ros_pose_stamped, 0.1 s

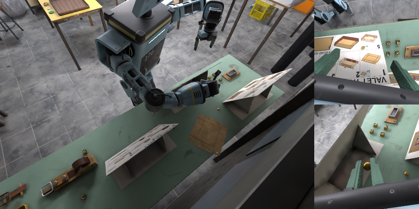R 492 43 1044, -20 73 -65, 96 27 1, 17. L 340 256 1129, 0 0 -100, 64 77 0, 110. Base. Camera 567 -706 1795, -28 47 -83, 83 55 3
right_pose: {position: {x: 0.4923, y: 0.0434, z: 1.0440}, orientation: {x: -0.548, y: -0.725, z: -0.256, w: 0.329}}
right_gripper: {position: 0.0166}
left_pose: {position: {x: 0.3396, y: 0.2555, z: 1.1293}, orientation: {x: -0.342, y: -0.940, z: 0.001, w: 0.001}}
left_gripper: {position: 0.1100}
base: {forward: 0.0000, left: 0.0000, turn_left: 0.000}

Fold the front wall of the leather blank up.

right_pose: {position: {x: 0.4916, y: 0.0441, z: 1.0960}, orientation: {x: -0.548, y: -0.725, z: -0.256, w: 0.330}}
right_gripper: {position: 0.0001}
left_pose: {position: {x: 0.3395, y: 0.2555, z: 1.1290}, orientation: {x: -0.342, y: -0.940, z: 0.001, w: 0.002}}
base: {forward: -0.0001, left: -0.0001, turn_left: 0.000}
